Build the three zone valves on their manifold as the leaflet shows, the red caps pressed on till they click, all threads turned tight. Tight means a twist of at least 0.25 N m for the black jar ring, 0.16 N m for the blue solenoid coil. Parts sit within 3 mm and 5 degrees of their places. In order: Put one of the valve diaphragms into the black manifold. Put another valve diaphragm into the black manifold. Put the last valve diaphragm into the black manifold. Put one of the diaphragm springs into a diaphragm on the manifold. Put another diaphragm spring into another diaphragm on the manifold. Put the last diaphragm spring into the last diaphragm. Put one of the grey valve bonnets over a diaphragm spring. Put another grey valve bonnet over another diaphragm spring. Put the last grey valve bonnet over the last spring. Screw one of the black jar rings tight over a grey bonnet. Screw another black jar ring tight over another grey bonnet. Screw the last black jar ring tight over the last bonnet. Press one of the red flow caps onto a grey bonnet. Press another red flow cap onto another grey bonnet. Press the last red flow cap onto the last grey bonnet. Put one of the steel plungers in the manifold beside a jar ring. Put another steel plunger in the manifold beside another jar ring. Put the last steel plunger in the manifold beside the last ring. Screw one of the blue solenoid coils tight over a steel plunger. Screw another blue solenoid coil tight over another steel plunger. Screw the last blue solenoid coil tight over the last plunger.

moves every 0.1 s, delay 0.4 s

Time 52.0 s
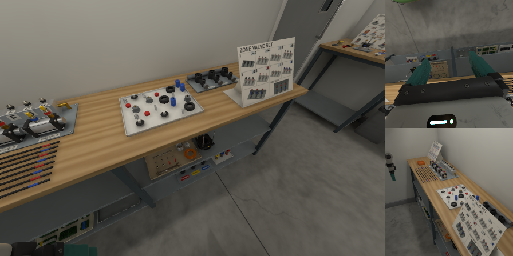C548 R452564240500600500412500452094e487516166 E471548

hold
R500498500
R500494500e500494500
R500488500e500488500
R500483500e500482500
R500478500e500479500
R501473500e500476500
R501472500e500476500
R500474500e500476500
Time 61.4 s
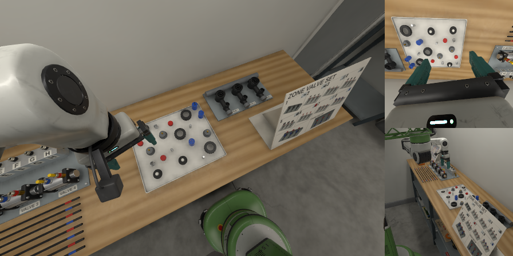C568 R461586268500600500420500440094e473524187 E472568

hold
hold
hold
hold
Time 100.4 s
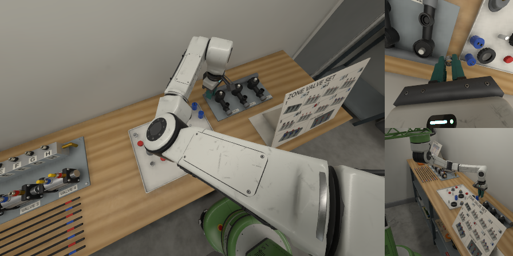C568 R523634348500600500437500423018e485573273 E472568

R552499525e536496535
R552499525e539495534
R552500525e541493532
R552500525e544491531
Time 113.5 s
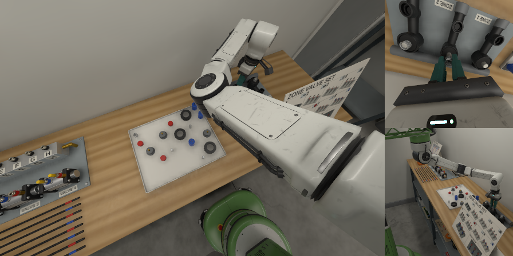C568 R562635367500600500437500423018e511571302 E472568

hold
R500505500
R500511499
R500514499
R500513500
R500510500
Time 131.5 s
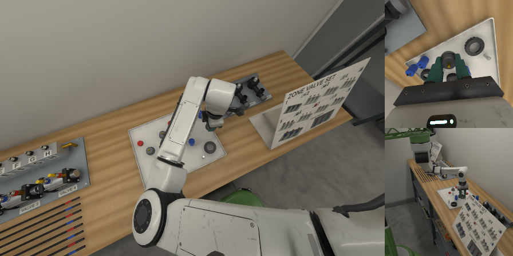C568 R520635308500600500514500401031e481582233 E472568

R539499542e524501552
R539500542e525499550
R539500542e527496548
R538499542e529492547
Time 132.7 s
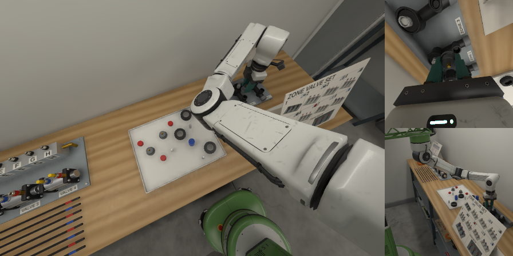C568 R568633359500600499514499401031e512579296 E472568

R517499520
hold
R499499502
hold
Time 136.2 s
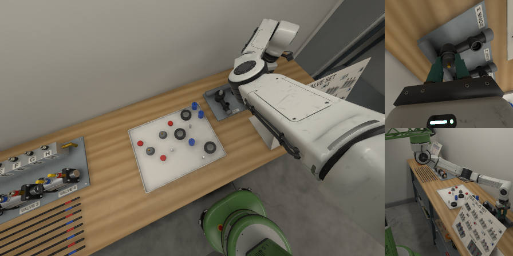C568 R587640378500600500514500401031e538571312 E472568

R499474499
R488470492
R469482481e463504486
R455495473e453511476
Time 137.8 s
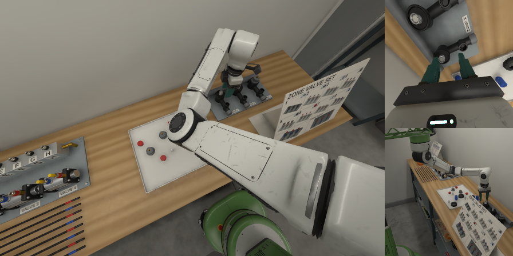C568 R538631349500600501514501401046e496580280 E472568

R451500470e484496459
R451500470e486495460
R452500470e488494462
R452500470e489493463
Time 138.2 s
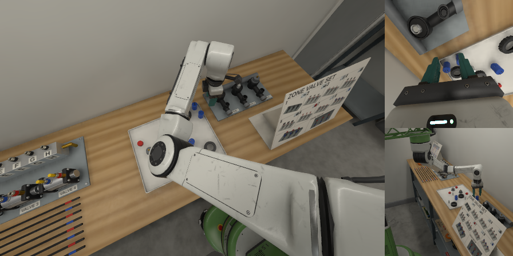C568 R517631337500600501514501401046e486581263 E472568

R451500470
R452502470
R452504471
R452508471e496492472
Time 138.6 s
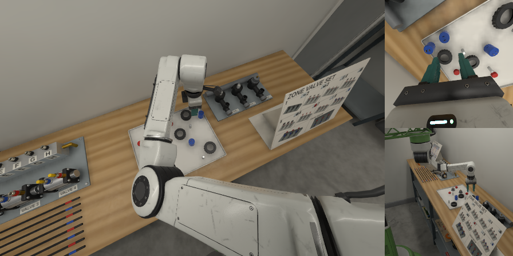C568 R497632324500600501514501401046e479579245 E472568

R453513472
R461521475
R473529482
R484526490
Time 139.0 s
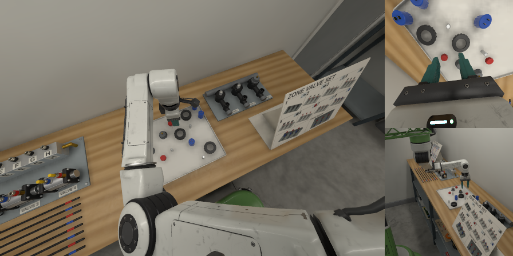C568 R477633312500600501514500401046e477577231 E472568

R493514496
hold
hold
hold
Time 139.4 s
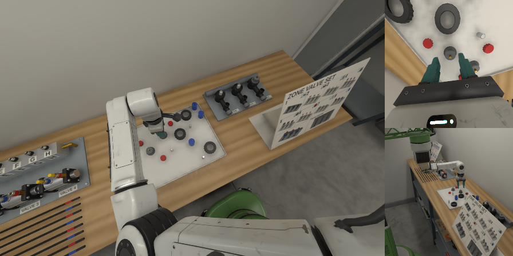C568 R462643303501600500514500401046e478577222 E472568

hold
R500510500
R501521500e503505504
R501524500
R500520500
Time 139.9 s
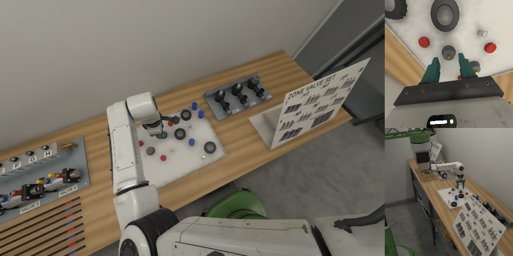C568 R461645303500600500514500401046e478578222 E472568

R500512500
hold
hold
R500499499500500500460
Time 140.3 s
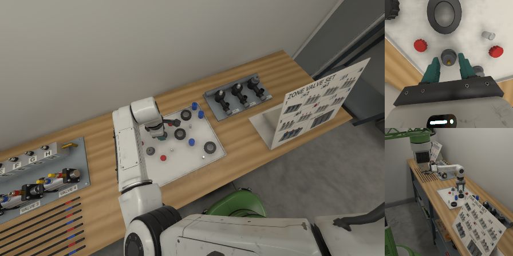C568 R461652303500600500514500401046e480580223 E472568

R500499500499500500460
R500500500500500500460
hold
R500500499500500500460
hold
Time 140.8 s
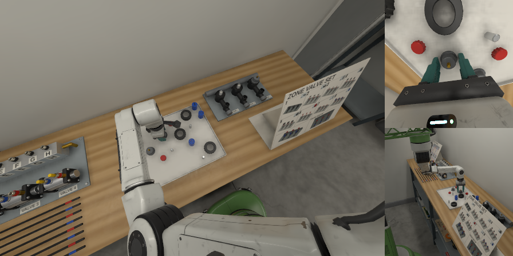C568 R461654303500600500514500401046e480581223 E472568

R500498500
R500489500
R500479500
R500472500
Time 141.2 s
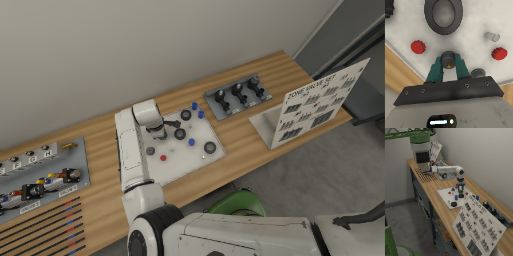C568 R461654303500600500514500401031e480581223 E472568

R500471500
R501481500
hold
hold
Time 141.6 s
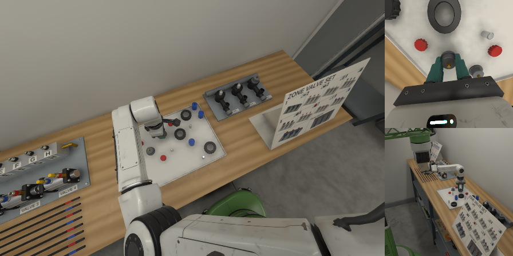C568 R461649303500600500514500401031e480580223 E472568

hold
R510487507e495494504
R522475514e493492509
R534476522e495496517
R541485527e499502524
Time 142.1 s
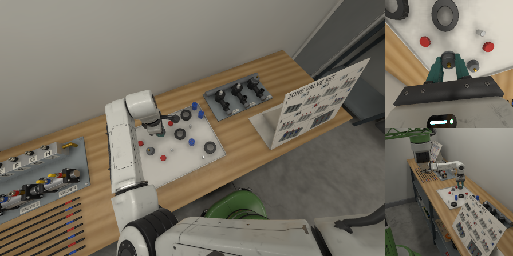C568 R461643303500600500514500401031e478577222 E472568

R546492530e502506529
R546495530e504507531
R547498530e506507533
R547499531e507507535
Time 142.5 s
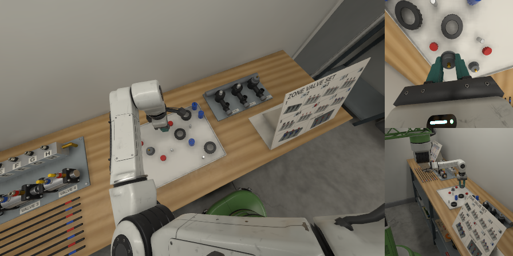C568 R469635308500600500514500401031e476575225 E472568

R547499530e509506537
R546499530e511506538
R546499530e513505539
R547500530e515504540
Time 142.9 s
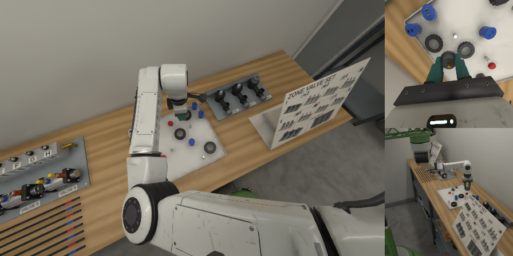C568 R488633320500600500514500401031e478578238 E472568

R547500530e517502540
R546500531e519501540
R546500530e521500540
R547499530e523499540
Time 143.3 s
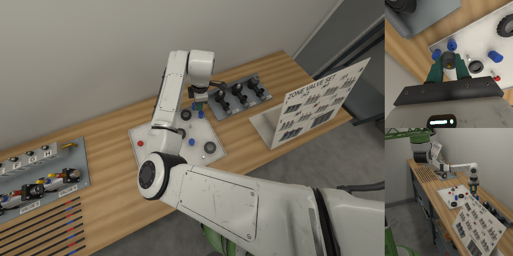C568 R505633331500600499514499401031e482580255 E472568

R547499530e525497540
R546499531e528495539
R546500530e530494538
R546500529e532493536
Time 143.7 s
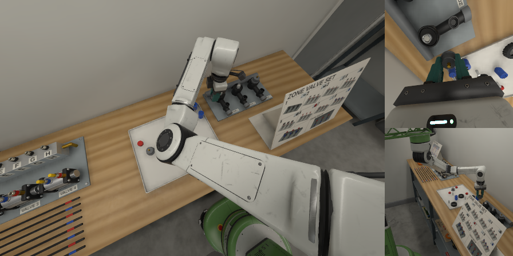C568 R527633345500600499514499401031e490580272 E472568

R542499527e531492532
R536499524e528492527
R521499514e516495515
R508499505
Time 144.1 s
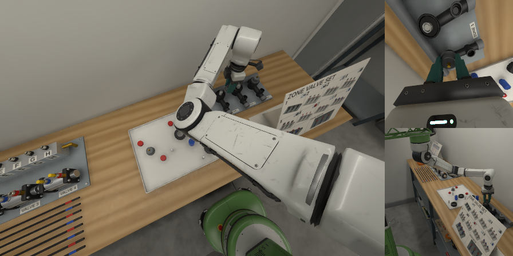C568 R547633358500600499514499401031e502578289 E472568

hold
hold
hold
R499506499
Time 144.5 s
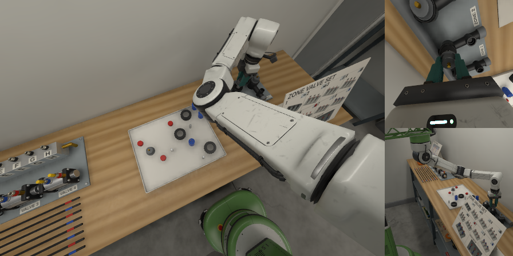C568 R561633367500600499514499401031e513575300 E472568

R499513499
R499516499
R500515500
R500512500
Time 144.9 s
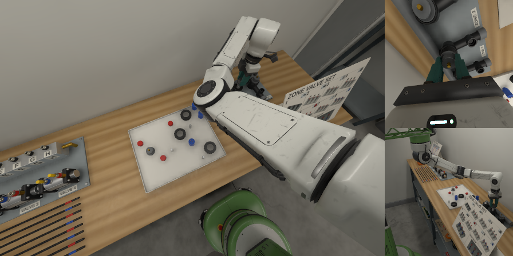C568 R562633367500600500514500401031e513575300 E472568

R500508500
hold
hold
R500500500
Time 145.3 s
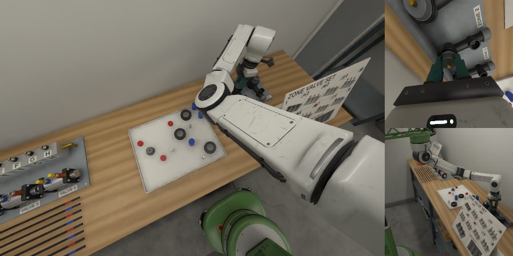C568 R561639367500600499514499401031e515578299 E472568

hold
hold
R500500500500500500512
hold
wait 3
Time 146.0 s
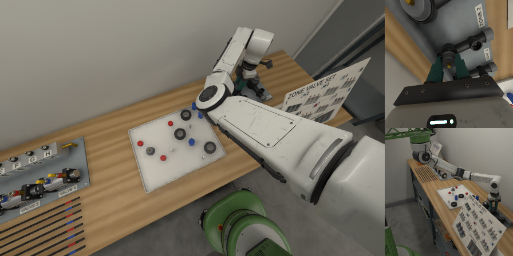C568 R561641367500600500514500401031e515578299 E472568

hold
R500496499500500500503
R499482498
R494469495e487490500
R478474484e475495487
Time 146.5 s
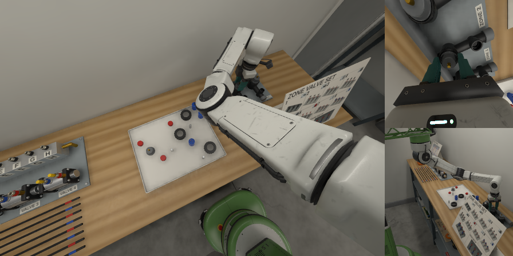C568 R561641367500600500514500401043e515578299 E472568

R461489471e466505470
R454498464e463511459
R453500463e466510456
R452500464e469508455
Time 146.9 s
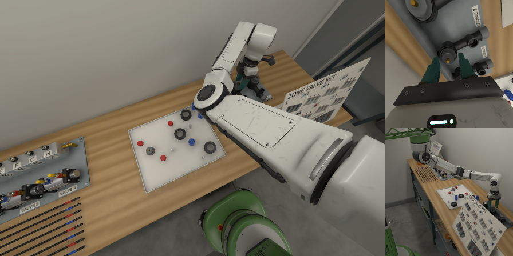C568 R561636367500600500514500401046e513577299 E472568

R452500464e471506454
R452501463e474504453
R452501463e476502453
R452500463e479500453
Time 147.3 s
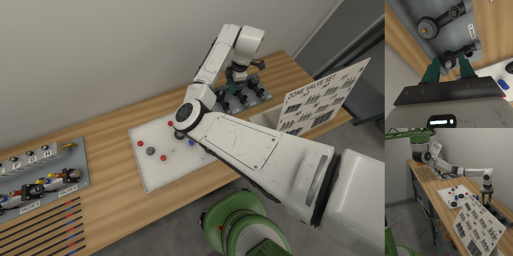C568 R545631355500600500514500401046e498580284 E472568

R452500464e482498453
R452499464e485496453
R453500464e487495454
R453500464e489493455
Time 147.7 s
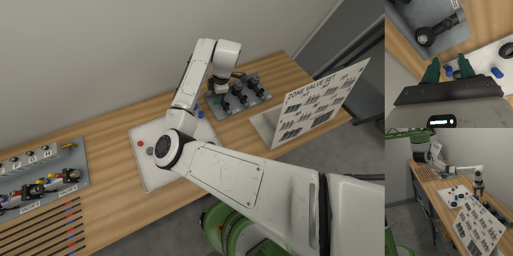C568 R523631339500600500514500401046e487582264 E472568

R453500464e491492456
R452499464e493491458
R453500464e496491460
R453500464e497490462
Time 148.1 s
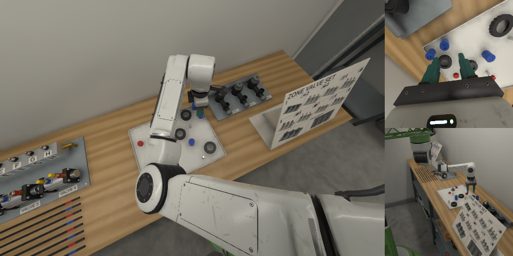C568 R505631325500600500514500401046e480580244 E472568

R453501464e499490465
R453503464e500491468
R453505464e501491471
R454511465e503493475
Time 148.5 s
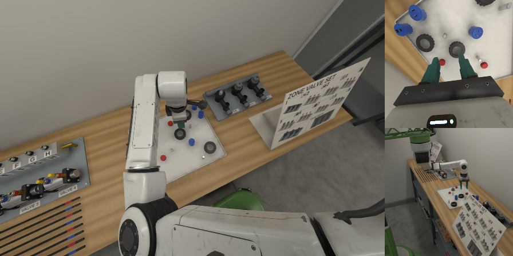C568 R485631311500600500514500401046e477577226 E472568

R456516467
R466525474
R477530483
R489521492
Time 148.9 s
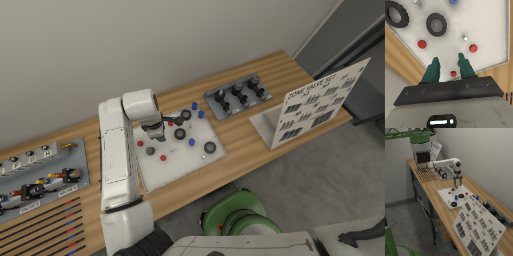C568 R463633294500600500514500401046e477573212 E472568

hold
hold
hold
R500500500
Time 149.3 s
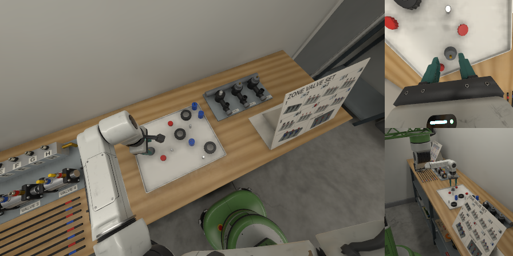C568 R448643283501600500514500401046e479574207 E472568

R500502500
R500511500
R501520500
R501523500
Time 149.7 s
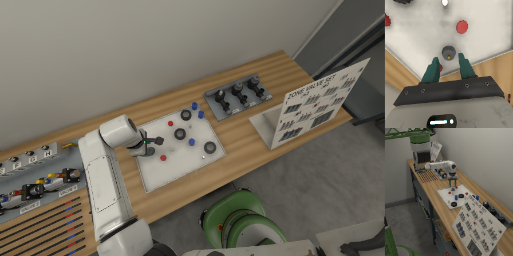C568 R447644282500600500514500401046e480575207 E472568

R500520500e502505504
R500512500
hold
hold
